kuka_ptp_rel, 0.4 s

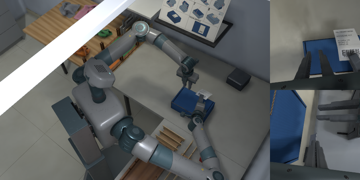R joints 59 61 -82 126 -1 -29 -11, 638 -160 158, 76 58 -29, 30 9 95, 0. L joints 104 6 -108 89 96 -76 100, 623 -46 160, 13 5 -99, 34 -94 -1, 24. Torso joints 691. Base. Camera -160 -777 1598, 28 52 -81, 81 -57 -8

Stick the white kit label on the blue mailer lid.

R: PTP_REL {A1 -2.52, A2 1.97, A3 -0.65, A4 4.46, A5 -4.15, A6 -1.76, A7 1.86}
R: GRIP(3.0)
L: PTP_REL {A1 -0.09, A2 -0.01, A3 -0.03, A4 -0.16, A5 0.00, A6 0.03, A7 -0.14}
